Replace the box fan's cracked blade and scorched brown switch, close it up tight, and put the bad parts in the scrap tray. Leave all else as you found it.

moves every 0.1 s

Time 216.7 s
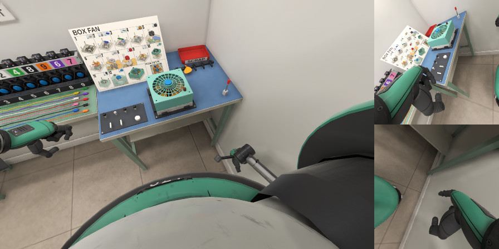C559 R564686297527586457500545589086t517528607i524620618m503638615r491540566l479539560e587590232 L398610296499600500457500410016t517475606i517431608m507456574r490460566l479461559e393567192 E485559

R487486519500482500500i497502499m504502498
R487485518500482500500m504502498
R487485517500482500500i497502499m503500500
R488484518500481500500m501498502
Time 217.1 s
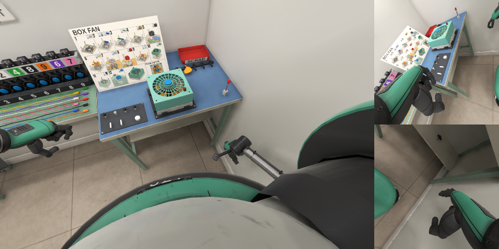C559 R559680306538586466476545586089t517528607i522620618m506642612r491540566l479539560e590590239 L398610296499600500457500410016t517475606i517431608m507456574r490460566l479461559e393567192 E485559

R488482519500481500500m499496503
R486478521500481501500m498495504
R485473523500482500500i501502499m498495504
R484469524500482500500m499495503
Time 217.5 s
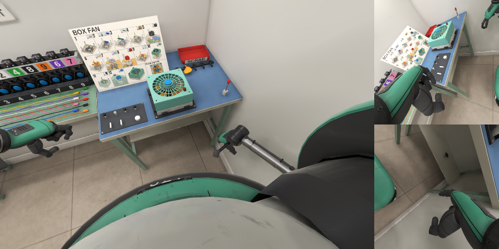C559 R554671315546586478452545576087t518528607i522620617m502640614r491540566l479539560e594589247 L398610296499600500457500410016t517475606i517431608m507456574r490460566l479461559e393567192 E485559

R484467524499482500500i502502499m502496503
R484465523499482500500m504498501
R485463522500482500500i499502499m504501500
R485462520500482500500i497502499m504503498
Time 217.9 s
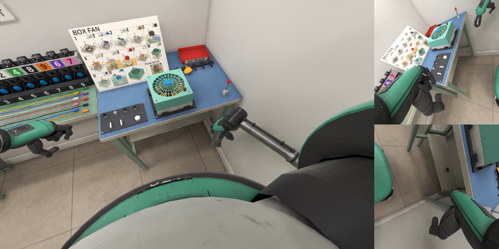C559 R547656326550586491434545560087t517528607i525621617m504638615r491540566l479539560e596587257 L398610296499600500457500410016t517475606i517431608m507456574r490460566l479461559e393567192 E485559

R486462519500482500500m504503498
R487461518500483500500i497502499
R487460516500487500500i497501499
R487459514500493500500i497501499m501497502
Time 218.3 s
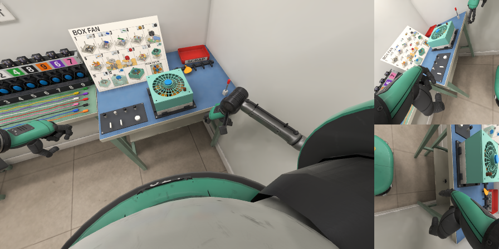C559 R541639334551586504421545542089t517528607i523620617m506643612r491540566l479539560e597584267 L398610296499600500457500410016t517475606i517431608m507456574r490460566l479461559e393567192 E485559

R487458512499497501500m499495504
R487458511499498501500i500502499m497495504
R487457510500498500500i501502499m496495504
R488457509500498499500i503502499m498496502
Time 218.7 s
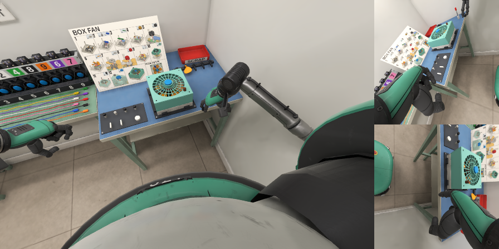C559 R535621339550586506419545538086t518528607i522618618m502639615r491540566l479539560e593583276 L398610296499600500457500410016t517475606i517431608m507456574r490460566l479461559e393567192 E485559

R489459508500498500500i503502499m501499501
R490462507500498500500i502502499m504502498
R491468506500498500500i500502499m504504497
R493475505500498500500i498502499m504503497
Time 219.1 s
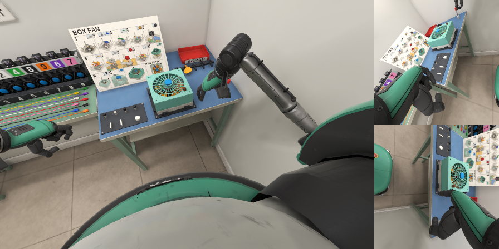C559 R531605342550586508418545536087t517528607i525620617m504640614r491540566l479539560e589581285 L398610296499600500457500410016t517475606i517431608m507456574r490460566l479461559e393567192 E485559

R496484503i497502499m503502498
Ri497502499m502500500
Ri497502499m500498502
Rm498498502
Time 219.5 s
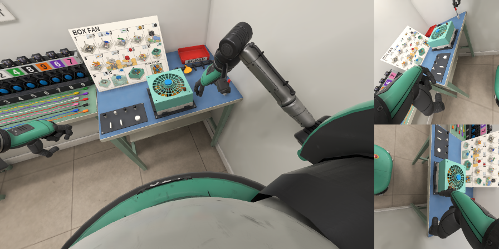C559 R530601343550586508418545535089t517528607i523621617m505643611r491540566l479539560e587580288 L398610296499600500457500410016t517475606i517431608m507456574r490460566l479461559e393567192 E485559

Rm497498502
Ri499501499m498497503
Rm500496503
Ri501499501m503495504
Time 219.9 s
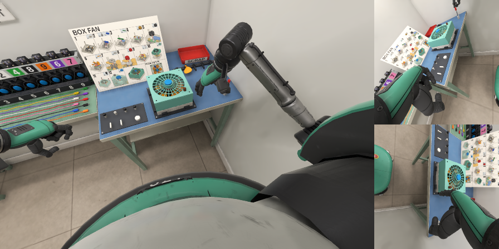C559 R530601343550586508418545535087t518528607i522620617m502640614r491540566l479539560e587580288 L398610296499600500457500410016t517475606i517431608m507456574r490460566l479461559e393567192 E485559

Ri502498502m504497502
Rm504497502
Rm504500500
Ri499502499m503501498
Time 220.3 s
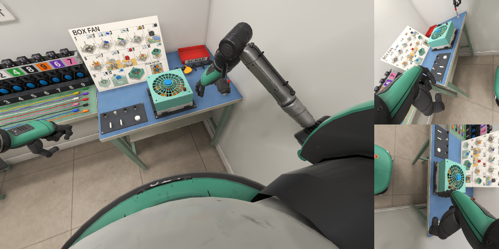C559 R530601343550586508418545535085t517528607i524616620m505638615r491540566l479539560e587580288 L398610296499600500457500410016t517475606i517431608m507456574r490460566l479461559e393567192 E485559

Ri498502499m501502498
Ri497502499m499502498
Ri497502499m497502499
Rm496499501
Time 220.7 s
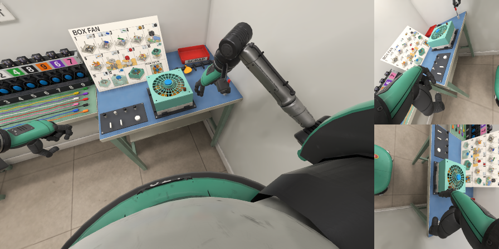C559 R530601343550586508418545535087t517528607i521618619m505641612r491540566l479539560e587580288 L398610296499600500457500410016t517475606i517431608m507456574r490460566l479461559e393567192 E485559

Ri500502499 B503500500
Ri502502499m500498502 B509501500
Rm502499501 B516502500
Ri503502499m504498501 B523502500
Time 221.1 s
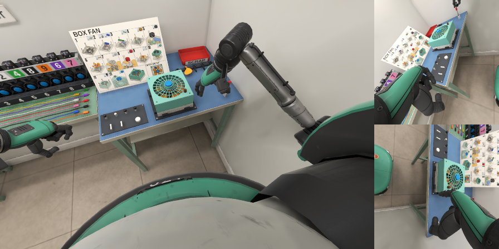C559 R530601344550586508418544535087t518528607i523619618m503640614r491540566l479539560e587581289 L398610296499600501457500410016t517475606i517431608m507456574r490460566l479461559e392567193 E485559

Rm504498502 B530502500
Ri501502499m504498502 B535503500
Ri499502499 B539503500
Ri497502499m501498501 B541503501
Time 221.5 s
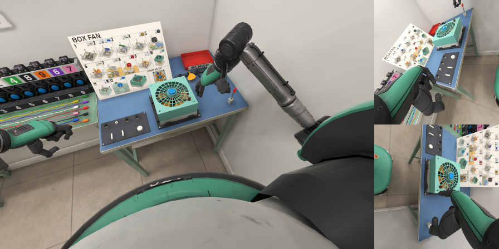C559 R530601343550586508418545535087t517528607i525620618m506639614r491540566l479539560e587580288 L398610296499600501457500410016t517475606i517431608m507456574r490460566l479461559e393567192 E485559

Rm499500500 B542504501
Ri497502499m498501499 B541504500
Ri497502499 B540503500
Ri497502499m500501499 B537503500
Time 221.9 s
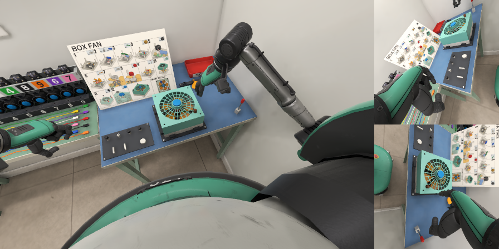C559 R530601343550586508418545535088t517528607i523621617m503641613r491540566l479539560e587580288 L398610296499600500457500410016t517475606i517431608m507456574r490460566l479461559e393567192 E485559

Rm501500500 L501499499 B533503500
Ri499502499m503499501 B528503500
Ri501502499m504497502 B522502500
Ri502502499m504496503 B515501500
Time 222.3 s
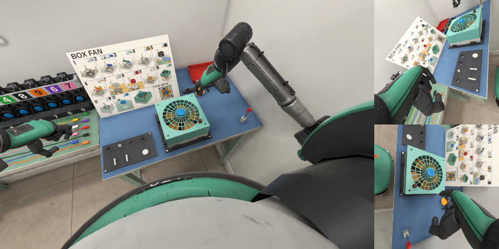C560 R530601343550586508418545535088t518528607i522621617m504642612r491540566l479539560e587580287 L398610296499600500457500410016t517475606i517431608m507456574r490460566l479461559e393567191 E485559

Ri502502499m503495504
Rm502495504
Ri499502499
Ri497502499m500497502
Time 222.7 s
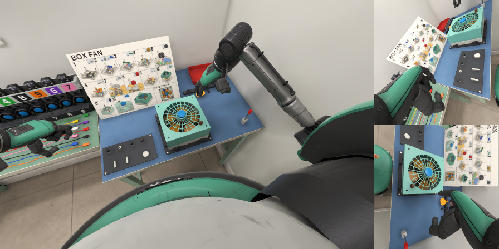C559 R530601343550586508418545535087t517528607i525621617m505639615r491540566l479539560e587580288 L398610296499600500457500410016t517475606i517431608m507456574r490460566l479461559e392567192 E485559

Rm500499500
Rm500501499
Ri497502499m501502498
Ri497502499m502501499
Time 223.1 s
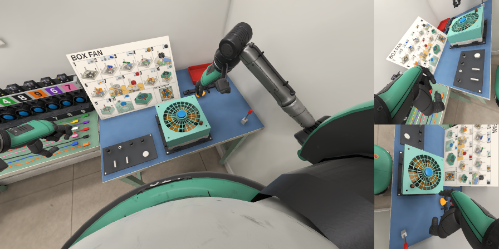C559 R530601343550586508418545535088t517528607i523621617m503641613r491540566l479539560e587580287 L398610296499600500457500410016t517475606i517431608m507456574r490460566l479461559e393567191 E485559

Ri497502499m503499500
Rm503497502
Rm504498502
Ri499502499
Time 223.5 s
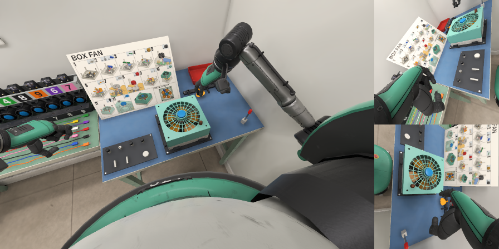C559 R530601343550586508418545535088t517528607i522620617m505641612r491540566l479539560e587580288 L398610296499600501457500410016t517475606i517431608m507456574r490460566l479461559e393567192 E485559

Ri500502499
Ri501502499m501497503
Rm500497503
Rm498495504
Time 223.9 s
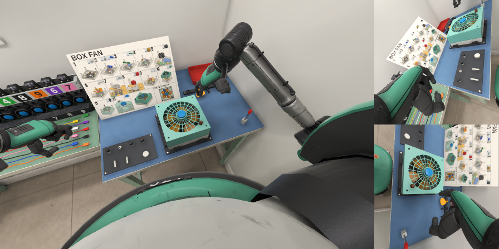C559 R530601343550586508418545535088t517528607i524620617m505641613r491540566l479539560e587580288 L398610296499600500457500410016t517475606i517431608m507456574r490460566l479461559e393567192 E485559

Rm498496503
Ri498502499m498498501
Ri497502499m501500500
Rm503502498
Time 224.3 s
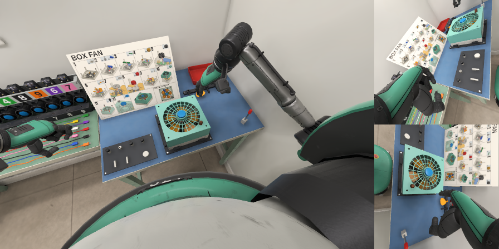C559 R530601343550586508418545535087t518528607i523621617m502639614r491540566l479539560e587580288 L398610296499600500457500410016t517475606i517431608m507456574r490460566l479461559e393567192 E485559

Ri497502499m504502498
Ri498501499m504501498
Ri499502499m504498501
Ri501502499m503496503
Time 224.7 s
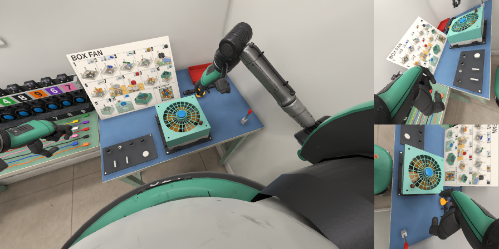C559 R530601343550586508418545535088t517528607i521619618m505642611r491540566l479539560e587580288 L398610296499600500457500410016t517475606i517431608m507456574r490460566l479461559e393567192 E485559

Ri503502499m501498502
Ri504502499m500498502
Ri502502499m498498502
Ri500502499m497498502
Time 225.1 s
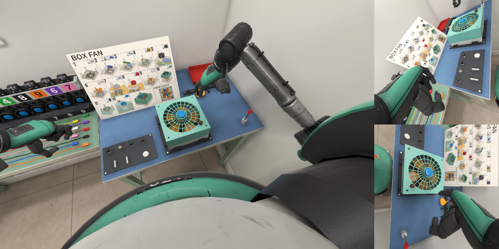C559 R530601343550586508418545535088t517528607i525621617m505640613r491540566l479539560e587580288 L398610296499600500457500410016t517475606i517431608m507456574r490460566l479461559e393567192 E485559

Ri497502499m497498502
Rm499499501
Ri497501499m502499500
Ri497502499m504500500
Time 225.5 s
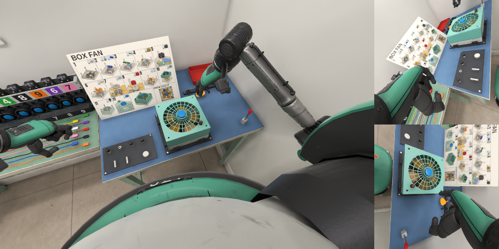C559 R530601343550586508418545535087t518528607i523621617m502639614r491540566l479539560e587580288 L398610296499600500457500410016t517475606i517431608m507456574r490460566l479461559e393567192 E485559

Rm504500499
Ri498502499m504500500
Rm504498501
Rm504497503
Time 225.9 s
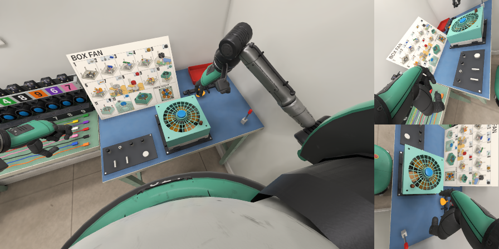C559 R530601343550586508418545535088t517528607i522620617m505642612r491540566l479539560e587580288 L398610296499600500457500410016t517475606i517431608m507456574r490460566l479461559e393567192 E485559

Ri499502499
Ri500502499m501497503
Rm500495503
R494500499i500502499m499496503
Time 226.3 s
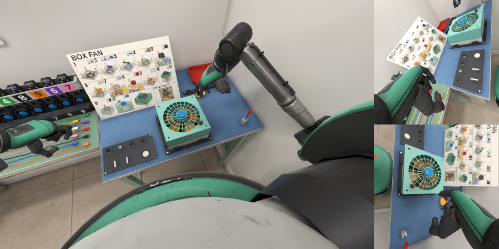C559 R530601343550586508418545535087t517528607i523619618m505640614r491540566l479539560e587580288 L398610296499600500457500410016t517475606i517431608m507456574r490460566l479461559e393567192 E485559

R483501496m499496503
R472502493
R463502492500501500500i498502499m501498501
R458502491m503500499
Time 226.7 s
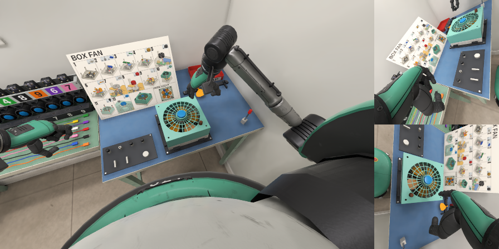C559 R519602341550586508418545536086t518528607i523620618m502638615r491540566l479539560e579582291 L398610296499600500457500410016t517475606i517431608m507456574r490460566l479461559e393567192 E485559

R456503490i497502499m504502498
R456503489m504503498
R456503490500501500500m504502499
R456502490m503499501
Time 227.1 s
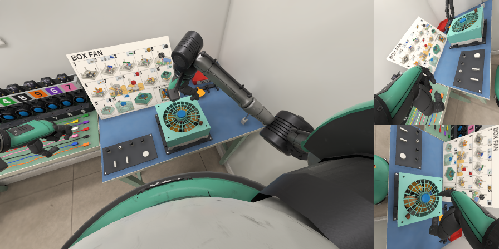C559 R500603336551586507418545536089t517528607i521620618m505643612r491540566l479539560e565584295 L398610296499600500457500410016t517475606i517431608m507456574r490460566l479461559e393567192 E485559

R455502490i500502499m501497503
R455503490500500501500i501502499m499495504e468496507
R456503490i502502499m498495504e474488514
R456503490500501501500i502502499m498495503e477480520
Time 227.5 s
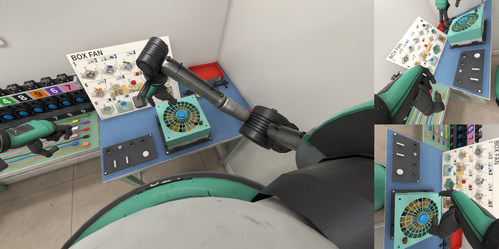C559 R481604332551586507419545537088t517528607i523620618m504640614r491540566l479539560e551582299 L398610296499600500457500410016t517475606i517431608m507456574r490460566l479461559e393567192 E485559

R456503490e476476521
R459509493i499502499e476477517
R463518497i497502499m502501500e477482510
R470526501499501501500m504503498e480492502
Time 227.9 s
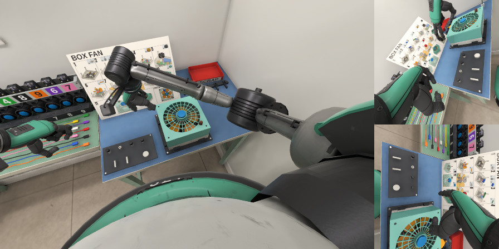C559 R463608329551586507419545537087t518528607i524621617m502638615r491540566l479539560e540572306 L398610296499600500457500410016t517475606i517431608m507456574r490460566l479461559e393567192 E485559

R478532505i497502499m504503498
R486535506i497501500m504502498
R491532506i497501499m504499500
R495528504m503497502
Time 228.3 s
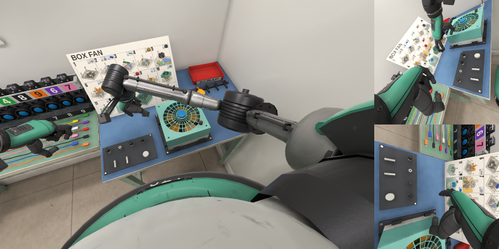C559 R456622331551586506419546538089t517528607i522620617m505643611r491540566l479539560e534573303 L398610296499600500457500410016t517475606i517431608m507456574r490460566l479461559e393567192 E485559

R497525502i499501500m501495504
R499523502i500498501m499496503
R500523501i501498501m498496503
R500522500i502502499m498496503
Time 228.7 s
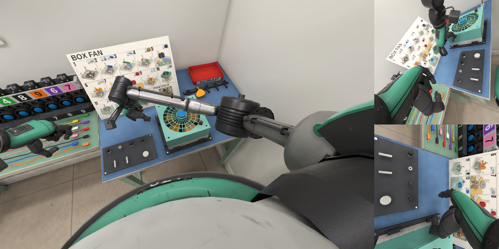C559 R455632331551586506419545537085t517528607i522615620m505639614r491540566l479539560e532575301 L398610296499600500457500410016t517475606i517431608m507456574r490460566l479461559e393567192 E485559

R500521500i502502499m499499501
R500515500i501502499m500501500
R501507500i500502499m501502499
hold
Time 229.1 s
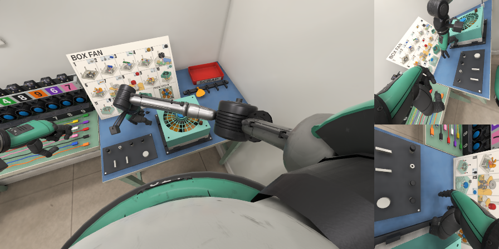C559 R455639331551586506419545537086t518528607i523618619m504639614r491540566l479539560e532576299 L398610296499600500457500410016t517475606i517431608m507456574r490460566l479461559e393567192 E485559

hold
Ri500501499
hold
Ri500502499
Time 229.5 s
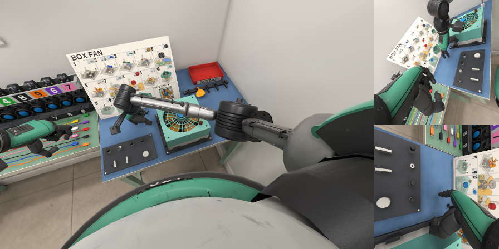C559 R455639331550586506419545537086t517528607i523617619m504639614r491540566l479539560e532576299 L398610296499600500457500410016t517475606i517431608m507456574r490460566l479461559e393567192 E485559

Ri500502499
hold
Ri500502499e499502497
Re497509488
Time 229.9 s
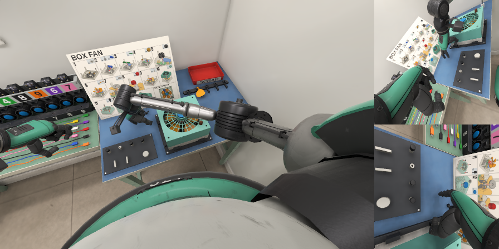C559 R455639331550586506419545537087t517528607i523620618m504639614r491540566l479539560e532577299 L398610296499600500457500410016t517475606i517431608m507456574r490460566l479461559e393567192 E485559

Re494515481
R499501499e493516478
R500500500501500500500e491514478
R500500500e490512477
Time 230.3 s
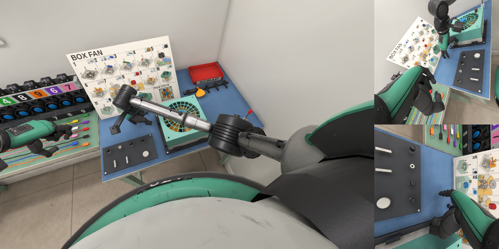C559 R455639331550586506419545538088t518528607i523621617m504639614r491540566l479539560e529583290 L398610296499600500457500410016t517475606i517431608m507456574r490460566l479461559e393567192 E485559

Re492507483
hold
hold
hold
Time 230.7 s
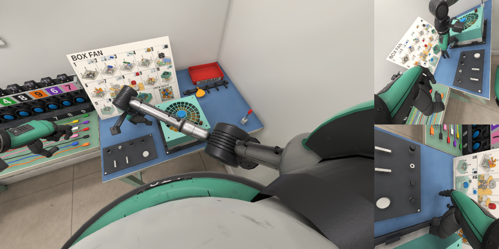C559 R455639331550586506419545538088t517528607i523621617m504639614r491540566l479539560e527585286 L398610296499600500457500410016t517475606i517431608m507456574r490460566l479461559e393567192 E485559

R500485500i500499501e504497509
R500470500e508491518 L502500501500501500500
R500459500e509485526 L513500505500504500500
R500453499e508479530 L525501511500507500500
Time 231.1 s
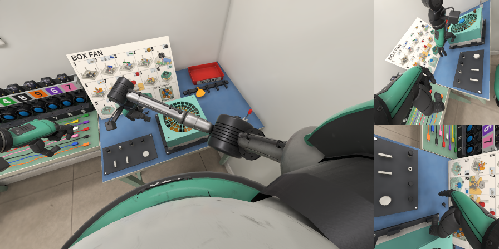C559 R455628332550586507419544538087t517528607i523620618m504639614r491540566l479539560e530582293 L400610297499600500455500411016t517475606i517431608m507456574r490460566l479461559e392567193 E485559

R501451499e507475531 L536502516500509500500
R503452500e506476526 L544502519500511500500
R510457502500503502500e511484519 L547502520500513500500
R520465503501507504500e520494513 L548502520501513499500
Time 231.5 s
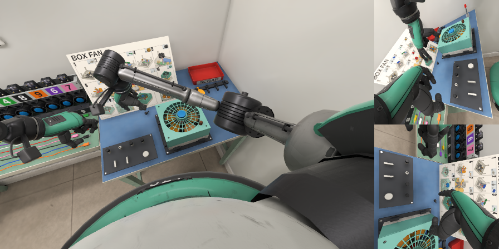C559 R457609332549587507419543539087t517528607i523620618m504639614r491540566l479539560e534573303 L417612304499600500441499419016t517475606i517431608m507456574r490460566l479461559e389568204 E485559

R530479505502513508500e533506505 L548502521501513499500
R538492506503518511500 L549502521500513499500
R544502507503521513500 L549501521500513500500e518524539
R547506508504521513500 L548501520501513500500e521522538
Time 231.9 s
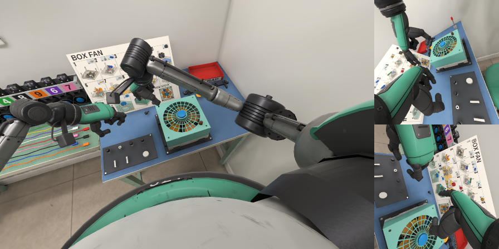C559 R471604334535593500425528560087t517528607i523620618m504639614r491540566l479539560e551578303 L437613313499600500427499432016t517475606i517431608m507456574r490460566l479461559e394577220 E485559

R548507508504521512500 L548502520501513500500e522518538
R548507507504521512500 L547502520500513499500e523514539
R548507506504521513500 L547502520500513499500e525511539
R548506505504521513500 L547502520501513500500
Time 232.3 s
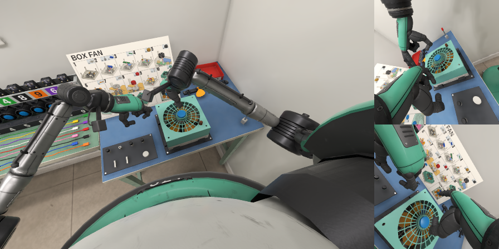C559 R491607337516599498444511582087t518528607i523620618m504639614r491540566l479539560e574583292 L458614322500600499415500447016t517475606i517431608m507456574r490460566l479461559e404584238 E485559

R548505504504520512500 L547502519501513500500
R548505502504519511500 L544502518500512500500
R550504501502514507500 L536502515500510500500
R552503499500509502500 L526501511501507499500
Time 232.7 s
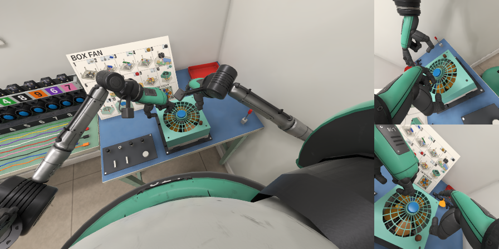C559 R511609339499600500467499594087t517528607i523620618m504639614r491540566l479539560e595581278 L476616330499600499407499463016t517475606i517431608m507456574r490460566l479461559e415585253 E485559

R553502497500507500500 L513500505
R552501496500507499500 L504499501
R551500495500506499500 L500499500500500500500
R501499499500500501500 L503499499
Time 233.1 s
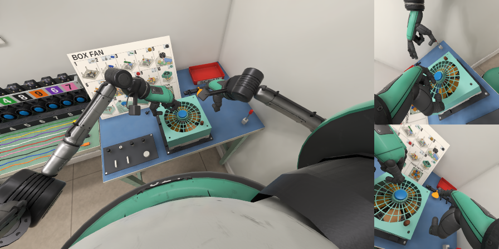C559 R526610338499600501473499596087t517528607i523620618m504639614r491540566l479539560e607574272 L480616332500600500406500466016t517475606i517431608m507456574r490460566l479461559e418585255 E485559

hold
hold
hold
hold
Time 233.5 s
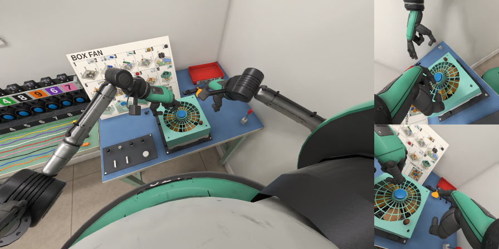C559 R525610338498600501474499596087t518528607i523620618m504639614r491540566l479539560e607574272 L480616332500600500406500466016t517475606i517431608m507456574r490460566l479461559e417585255 E485559

R500500500e498504498
Re490515490
Re481525483
Re476529479
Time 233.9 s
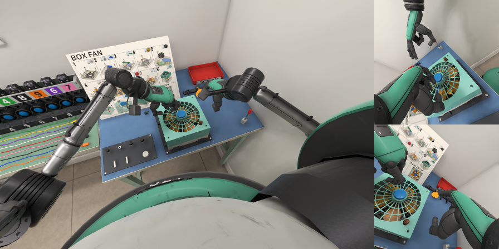C559 R525610338498600500474499596087t517528607i523620618m504639614r491540566l479539560e602579268 L480616331500600500406500466016t517475606i517431608m507456574r490460566l479461559e417585255 E485559

Re472529478
R499500500e469527478
Re467524479
Re465522479
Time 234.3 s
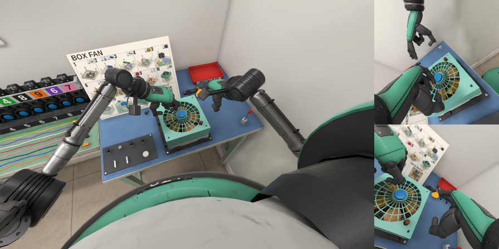C559 R525610338498600500474499596087t517528607i523620618m504639614r491540566l479539560e589591258 L480616332500600500406500466016t517475606i517431608m507456574r490460566l479461559e417585255 E485559

Re462520479
R500499500501500500500e460517480
Re459514482
Re458511483
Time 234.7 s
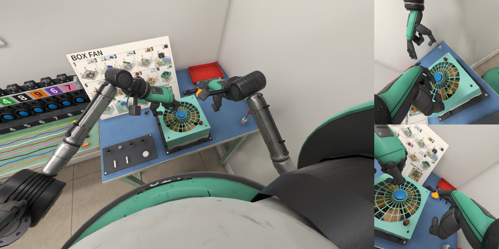C559 R525610338497600501474499596087t518528607i523620618m504639614r491540566l479539560e573598250 L480616331500600500406500466016t517475606i517431608m507456574r490460566l479461559e417585255 E485559

Re460507486
R500500500e475503492
Re491501497
hold
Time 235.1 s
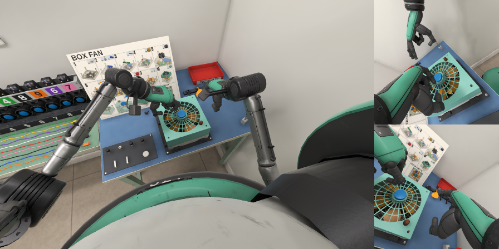C559 R525610338498600501474499596087t517528607i523620618m504639614r491540566l479539560e562600246 L480616331500600500406500466016t517475606i517431608m507456574r490460566l479461559e417585255 E485559

hold
hold
Rt499493509i492477508m499463512
Rt498477517i492478508m500417495
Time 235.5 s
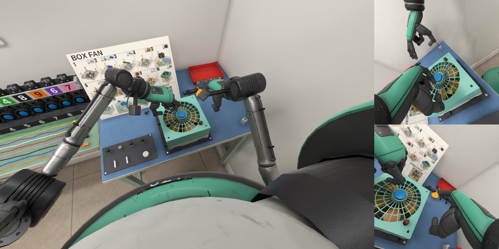C559 R525610338498600501474499596081t517526609i521614620m504630620r491540566l479539560e561600246 L480616331500600500406500466016t517475606i517431608m507456574r490460566l479461559e417585255 E485559

Rt498465515i495488504m502414455
R500500500t499473507i499501500
Rt500484500
Rt500493498i500504499
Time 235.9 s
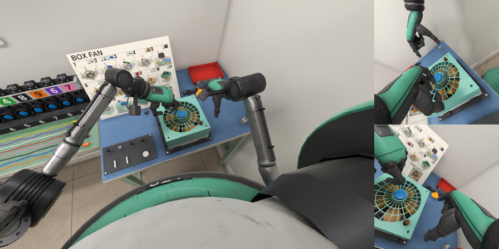C559 R525610338498600501474499596067t515492624i516603624m506544576r491540566l479539560e561600246 L480616331500600500406500466016t517475606i517431608m507456574r490460566l479461559e417585255 E485559

hold
hold
hold
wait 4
Lt500500501i500499502m500500501
